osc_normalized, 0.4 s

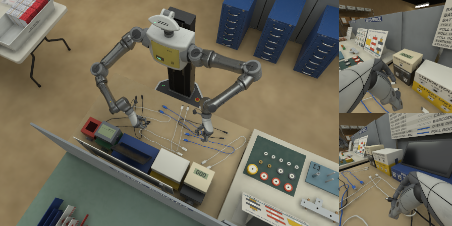R 578 64 83, -33 56 -76, 86 50 0, 0, tips 17 37 122, 20 57 124, 7 49 67, -11 47 59. L 550 463 224, 46 -26 -85, -50 -87 0, 15, tips 16 -29 122, 18 -73 124, 7 -47 80, -11 -44 71. Base. Camera 1119 632 1838, -36 -24 -90, -46 89 -5

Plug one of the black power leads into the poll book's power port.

[0.000, 0.000, 0.000, 0.005, 0.000, 0.000, 1.00, 0.000, 0.000, 0.000, 0.000, 0.000, 0.000, 0.000, 0.000, 0.000, 0.000, 0.000, 0.000, 0.001, 0.001, 0.001, 0.005, 0.000, 0.000, 0.71, 0.000, 0.000, 0.000, 0.000, 0.000, 0.000, 0.000, 0.000, 0.000, 0.000, 0.000, 0.000, -0.030, 0.432, 0.005]
